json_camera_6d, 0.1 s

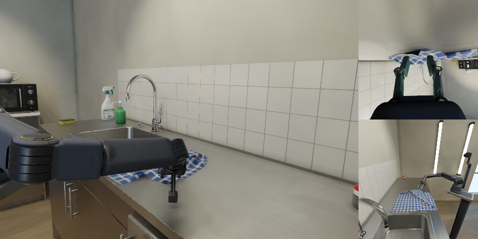R -28 178 790, -9 44 89, -99 0 -10, 42. Camera 1247, 2 -99 -17
{"arm": {"position": [-0.028, 0.178, 0.790], "rotation": [0.042, 0.897, -0.441, -0.995, -0.004, -0.103], "gripper": 0.042}}

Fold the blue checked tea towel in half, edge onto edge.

{"arm": {"position": [-0.029, 0.187, 0.792], "rotation": [0.042, 0.896, -0.442, -0.995, -0.002, -0.100], "gripper": 0.042}}
